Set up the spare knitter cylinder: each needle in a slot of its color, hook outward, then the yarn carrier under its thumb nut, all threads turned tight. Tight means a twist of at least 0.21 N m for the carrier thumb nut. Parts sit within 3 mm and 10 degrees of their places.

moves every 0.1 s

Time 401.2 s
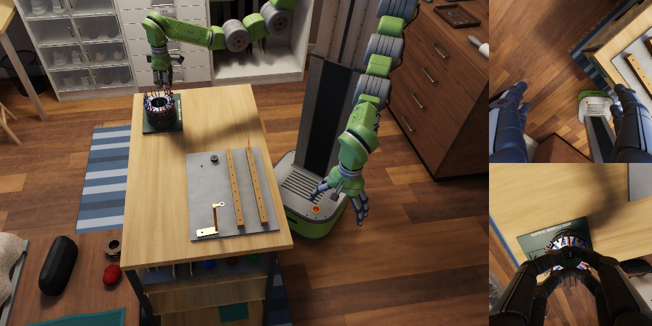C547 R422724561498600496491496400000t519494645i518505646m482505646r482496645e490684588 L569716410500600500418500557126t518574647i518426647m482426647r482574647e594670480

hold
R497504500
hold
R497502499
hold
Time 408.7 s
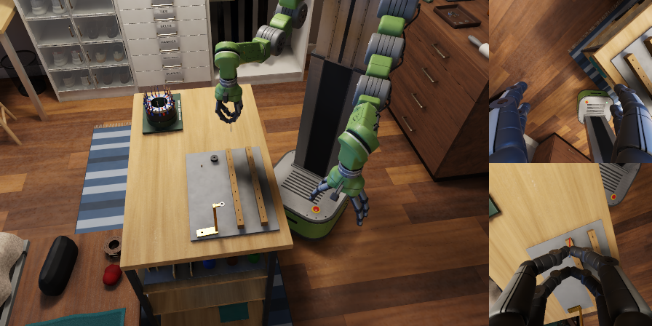C547 R485722514500600499596500472000t518494645i518505645m482505645r482495645e523683577 L569716410500600500418500557126t518574647i518426647m482426647r482574647e594670480

R445487523500548500500e484485503
R445488523500549500500e483486502 Le505502500
R446489524501549500500e482488502
R447489526501549501500
R448488527501549501500
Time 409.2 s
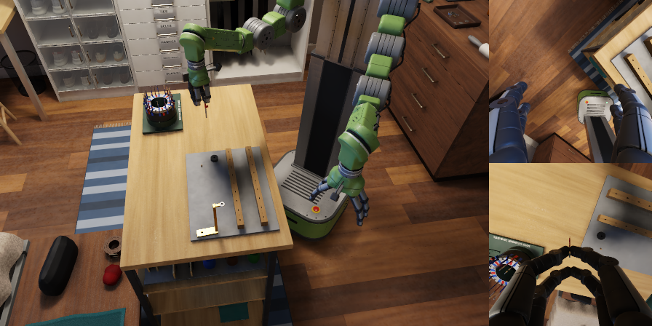C547 R458714528500600500538500407000t518494645i518505645m482505645r482495645e511676578 L569716410500600500418500557126t518574647i518426647m482426647r482574647e594670479

R449488527500548501500
R450489527500548501500
R452489527500549501500
R453489526501549500500
R454490526501548500500
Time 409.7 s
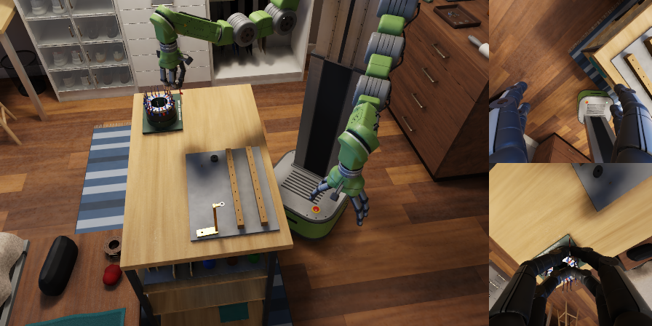C547 R434707544500600501452501412000t518494645i518505645m482505645r482495645e495673579 L569716410500600500418500557126t518574647i518426647m482426647r482574647e594670479

R454491526500547501500
R455493525500544501500
R461503520500533501500
R469515515501521501500
R482529507501511501500
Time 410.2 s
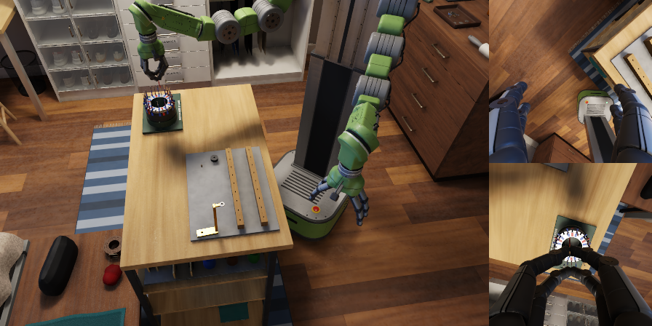C547 R416708555500600501410501456000t518494645i518505645m482505645r482495645e481672581 L569716410500600500418500557126t518574647i518426647m482426647r482574647e594671479

R492537501500505501500
R497534499
R498523499
R498513499
hold
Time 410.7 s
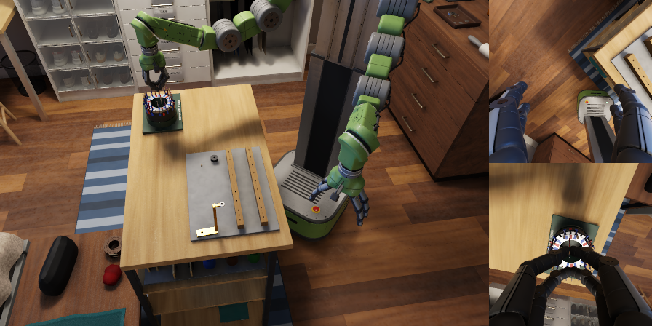C547 R415719556499600501409500458000t518494645i518505645m482505645r482495645e481681582 L569716409500600500418500557126t518574647i518426647m482426647r482574647e594670479

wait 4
R496503498
hold
hold
hold
R497505498
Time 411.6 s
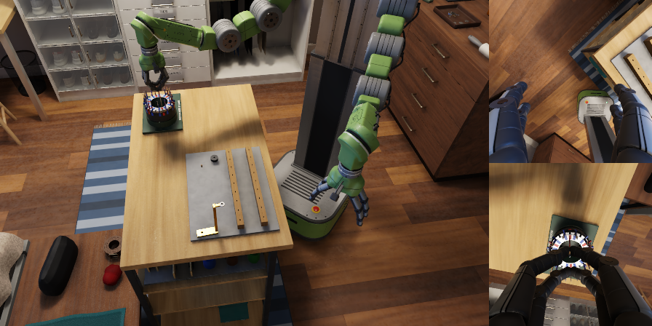C547 R415719555499600501409500458000t518494645i518505645m482505645r482495645e481681582 L569716410500600500418500557126t518574647i518426647m482426647r482574647e594670479

R498506496
R498506495
R498505494
R498507495
R498508497
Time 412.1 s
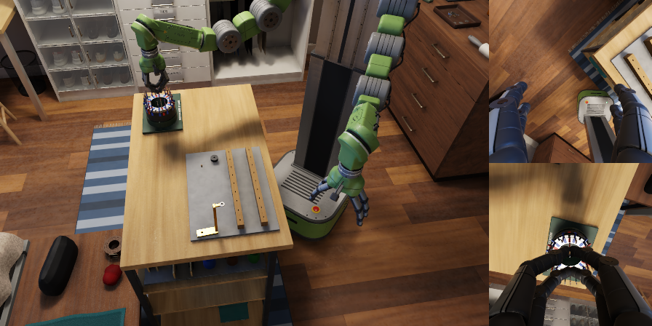C547 R415721554499600501409500458000t518494645i518505645m482505645r482495645e481682581 L569716410500600500418500557126t518574647i518426647m482426647r482574647e594670479

R498509499
R498509499
R497509500
R497508500
R497506500
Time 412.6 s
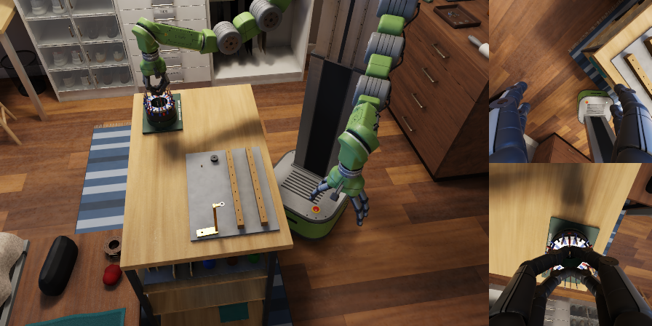C547 R416724554499600501409500458000t518494645i518505645m482505645r482495645e482683581 L569716410500600500418500557126t518574647i518426647m482426647r482574647e594670479

hold
hold
R497506500
R496509500
R497513500
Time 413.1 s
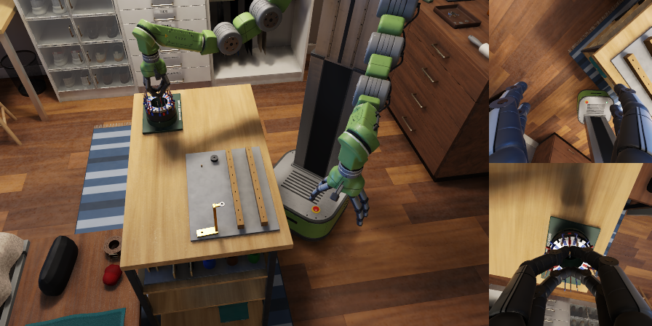C547 R415726554499600501409500458000t518494645i518505645m482505645r482495645e482684582 L569716410500600500418500557126t518574647i518426647m482426647r482574647e594670479

R497514499
R497513499
R497509499t500518489i500473483m500473483r500527483
Rt500507497i500490496m500490496r500510496
Rt500499500i500501500m500501500r500499500
Rt500499500i500501500
